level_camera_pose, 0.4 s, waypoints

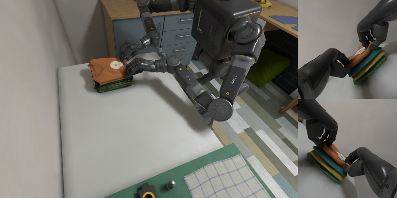R -101 528 717, -61 70 -37, -53 -71 -47, 3, tips 18 40 123, 21 59 126, 4 57 126, -12 51 121, -28 54 109. L -60 528 609, -70 70 -11, 71 71 0, 3, tips 15 -41 123, 21 -59 126, 4 -59 126, -12 -53 121, -28 -54 109. Base. Camera 1364, 6 77 64, 100 -7 0
R475632429439570463447429453003t500500500i500500500m500500500r500500500l500500500 L485632402430570489571571500003t500500500i500500500m500500500r500500500l500500500 B500500500

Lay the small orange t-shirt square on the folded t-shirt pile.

R475632429440570463447429453000t500517493i499488496m500494497r500499500 L485632402430570489571571500000t502485494i499512496m501506498
